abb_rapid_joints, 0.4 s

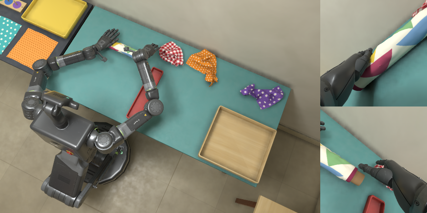R joints 90 29 -67 77 52 -78 43, 679 -165 97, 0 -1 -100, 100 0 0, 55, tips 76 59 104, 23 124 115, 4 134 117, -16 135 107, -38 119 90. L joints 70 32 -69 85 18 -46 56, 701 122 -5, 43 -9 -90, -88 17 -44, 27, tips 51 -105 74, 26 -141 100, 4 -153 102, -17 -145 97, -40 -123 85. Torso joints 186. Base. Camera -3 -558 1626, 26 11 -96, 42 -91 1
T_ROB_R: MoveAbsJ [89.7,29.4,-67.1,76.7,51.8,-78.4,43.0], vmax, fine, tool0;
T_ROB_R: g_MoveTo 55.2;
T_ROB_R: Set_thumb [76.1,59.0,103.9];
T_ROB_R: Set_index [23.3,124.2,114.9];
T_ROB_R: Set_middle [3.9,134.3,117.1];
T_ROB_R: Set_ring [-15.9,135.0,107.0];
T_ROB_R: Set_little [-37.6,119.2,89.7];
T_ROB_L: MoveAbsJ [69.9,32.5,-68.9,85.2,17.6,-45.6,56.5], vmax, fine, tool0;
T_ROB_L: g_MoveTo 27.0;
T_ROB_L: Set_thumb [50.6,-105.3,74.0];
T_ROB_L: Set_index [26.4,-141.5,99.7];
T_ROB_L: Set_middle [4.2,-153.1,102.2];
T_ROB_L: Set_ring [-17.4,-144.8,96.9];
T_ROB_L: Set_little [-39.7,-122.9,84.7];
Set_torso [185.8];
Set_base [0.0,0.0,0.0];

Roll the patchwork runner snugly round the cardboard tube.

T_ROB_R: g_MoveTo 96.0;
T_ROB_R: Set_thumb [15.8,-12.4,122.9];
T_ROB_R: Set_index [20.7,105.9,124.2];
T_ROB_R: Set_middle [4.0,107.4,125.2];
T_ROB_R: Set_ring [-12.6,106.8,121.2];
T_ROB_R: Set_little [-28.3,106.2,101.0];
T_ROB_L: MoveAbsJ [69.8,32.4,-68.9,85.1,17.3,-45.6,56.5], vmax, fine, tool0;
T_ROB_L: g_MoveTo 28.1;
T_ROB_L: Set_thumb [51.6,-104.3,75.1];
T_ROB_L: Set_index [26.8,-143.5,96.4];
T_ROB_L: Set_middle [4.3,-153.1,102.2];
T_ROB_L: Set_ring [-17.4,-145.2,96.6];
T_ROB_L: Set_little [-39.5,-122.3,85.2];
